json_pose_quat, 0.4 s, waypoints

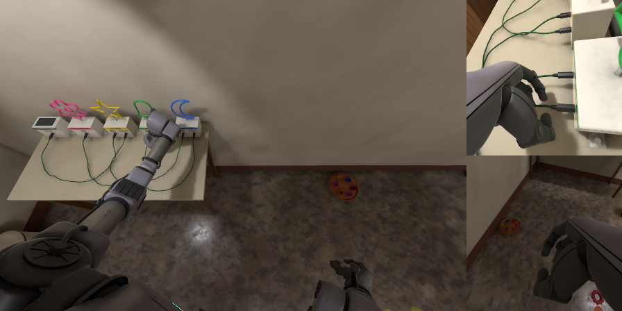R 332 -323 139, 31 33 -89, 39 -90 -20, 9, tips 16 30 108, 22 64 109, 5 43 74, -11 40 66, -27 38 59. L 440 603 46, 36 9 -93, 80 -54 26, 10, tips 16 -29 108, 22 -64 109, 5 -44 74, -11 -40 66, -27 -37 59. Base. Head 29 64. Camera 214 30 832, 38 21 -90, 48 -87 0
{"right": {"position": [0.332, -0.323, 0.139], "rotation": [0.139, -0.956, -0.179, -0.189], "gripper": 0.009, "thumb": [0.016, 0.030, 0.108], "index": [0.022, 0.064, 0.109], "middle": [0.005, 0.043, 0.074], "ring": [-0.011, 0.040, 0.066], "little": [-0.027, 0.038, 0.059]}, "left": {"position": [0.440, 0.603, 0.046], "rotation": [0.050, 0.858, 0.477, 0.184], "gripper": 0.010, "thumb": [0.016, -0.029, 0.108], "index": [0.022, -0.064, 0.109], "middle": [0.005, -0.044, 0.074], "ring": [-0.011, -0.040, 0.066], "little": [-0.027, -0.037, 0.059]}, "base": [0.000, 0.000, 0.000], "head": [0.505, 1.118]}

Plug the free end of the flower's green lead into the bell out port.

{"right": {"thumb": [0.015, 0.030, 0.108], "index": [0.022, 0.064, 0.110]}, "left": {"position": [0.409, 0.541, 0.084], "rotation": [0.087, 0.944, 0.253, 0.195], "thumb": [0.015, -0.028, 0.108], "middle": [0.005, -0.044, 0.075], "ring": [-0.012, -0.041, 0.066]}, "head": [0.503, 1.118]}
